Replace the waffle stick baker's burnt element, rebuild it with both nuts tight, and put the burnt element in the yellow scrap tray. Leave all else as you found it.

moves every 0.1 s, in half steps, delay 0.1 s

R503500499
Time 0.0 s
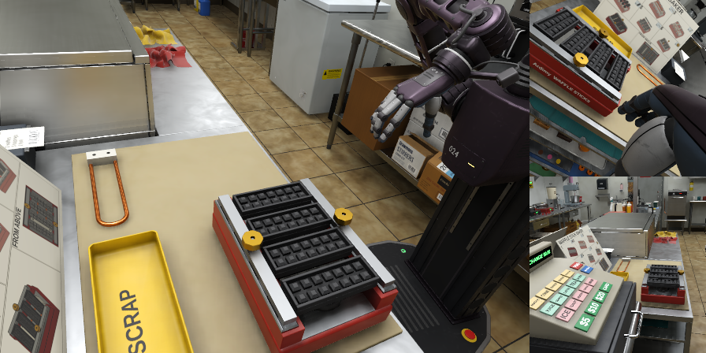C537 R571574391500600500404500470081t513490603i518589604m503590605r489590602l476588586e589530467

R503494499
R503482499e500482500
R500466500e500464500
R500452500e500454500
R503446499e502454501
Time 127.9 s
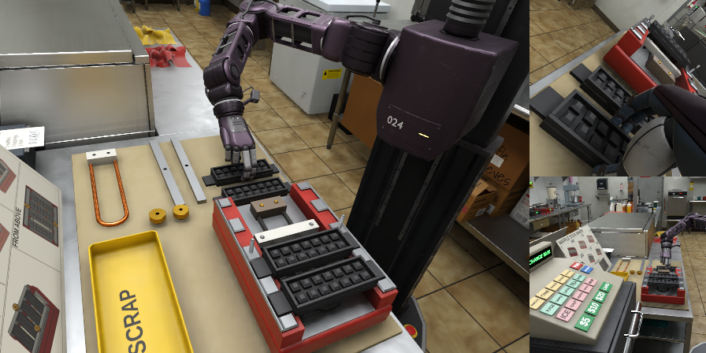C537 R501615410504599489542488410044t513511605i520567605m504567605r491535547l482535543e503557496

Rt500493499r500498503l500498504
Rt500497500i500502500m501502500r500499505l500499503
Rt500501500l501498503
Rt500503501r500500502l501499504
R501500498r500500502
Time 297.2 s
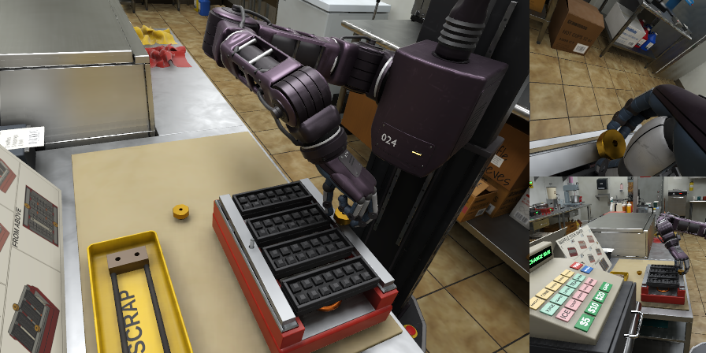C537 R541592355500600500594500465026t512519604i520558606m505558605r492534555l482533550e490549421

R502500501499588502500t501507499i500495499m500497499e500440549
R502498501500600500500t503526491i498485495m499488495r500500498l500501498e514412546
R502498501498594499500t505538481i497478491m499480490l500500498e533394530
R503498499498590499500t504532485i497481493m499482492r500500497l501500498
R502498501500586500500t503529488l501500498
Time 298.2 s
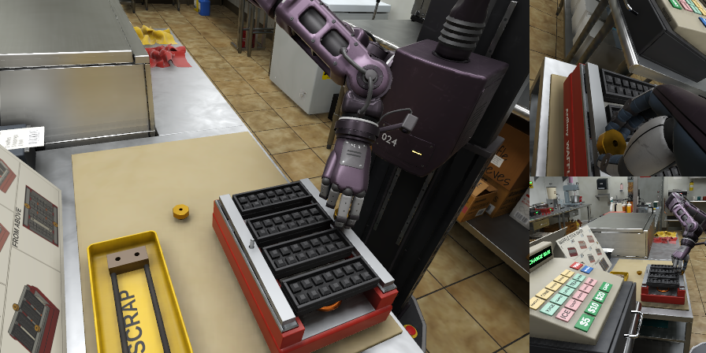C537 R542592355500600501458501409022t513522604i521556605m505557605r492534550l483533545e505520418

R500498500499614502500i499494499r499500498l500501498e617432430
R500498500500616500500t500509498r499501498e635428439
R500498500500614500500t501514497i498493499m500494498
R500498500499616502500t501516496i498492498m500493498l500501499e568502441
R501500503502614501500i498493498r500501499e563510449
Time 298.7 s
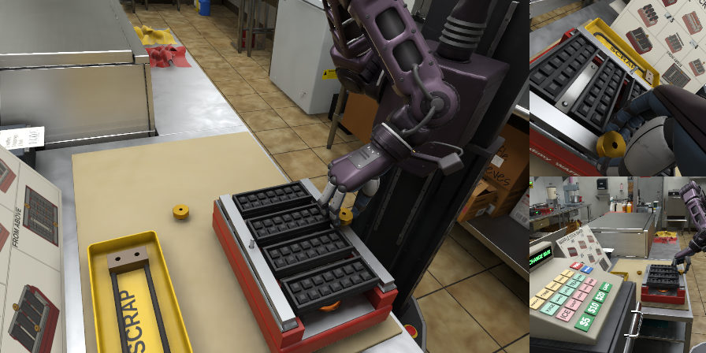C537 R542592355500600500403500477022t512521604i520555606m506556605r491534548l482534543e527509404

R501498503500602500500t501510498i499495499m500495499e573498462
R502498501500570500500t500502500i500499500m500499500r500500501e558492477
R502498501500538500500t500498500i500502500m500502500r500499501l500499501
Rt500496500i500504500m500504500
Rt501493499i500509499m500506499
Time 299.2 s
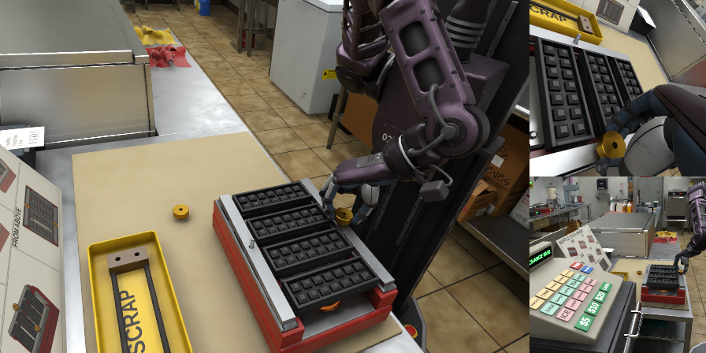C537 R541592355500600500408500540025t511519605i520557606m506558606r492534548l482534543e540509395

R502500501500500500500t501493500i500510499m500507499r500500503l500500502
Rt501496500i500506499m500505499r500499503l500499502
Rt501499500r500499503
R502502501500468500500i500499500m499500500r500500504l501499504e481500510
R502502501500426500500t500501500e442506523
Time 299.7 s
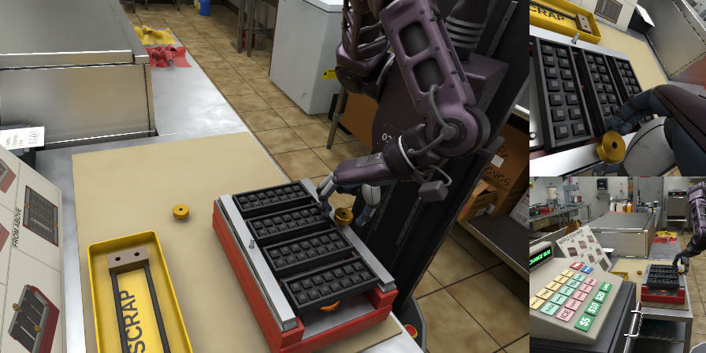C537 R542592355500600500406500534039t513513604i520565605m506565605r492533552l482533546e539510396

R501500503500396500500r500501503e414514535
R501500503498388499500r500500502e410514545
R502500501498390499500l500500501
R503498499498388499500
R503498499500388500500
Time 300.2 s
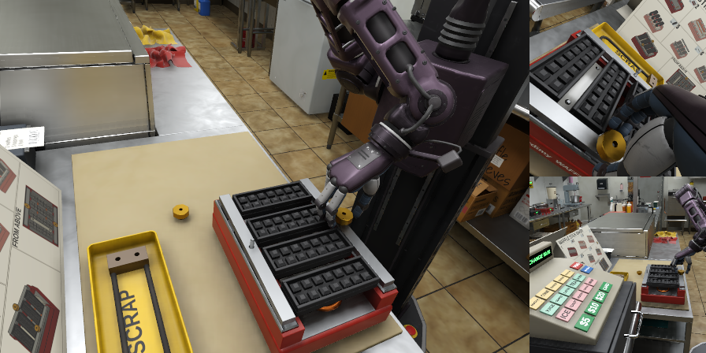C537 R542592355500600500417500444038t513514604i520565605m505565605r492534555l482532549e519512407

R502500501500388500500e419526576
R501500503500388500500
R501500503500388500500e432536577
R500500500498396499500
R501500498501408498500
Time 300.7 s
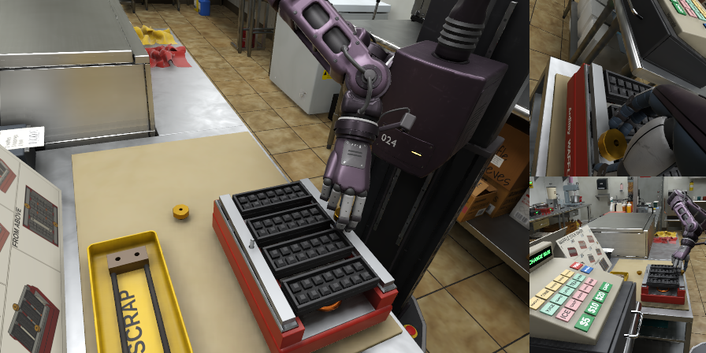C537 R542592356499600500490500400038t513514604i520565605m505565605r492533555l482532550e504519423

R500498496499416497500e464538527
R500498496499420497500e450578513
R499500497498418499500e442614501
R498500499500412500500t500505500i500495500m500495500
R500500500500402500500
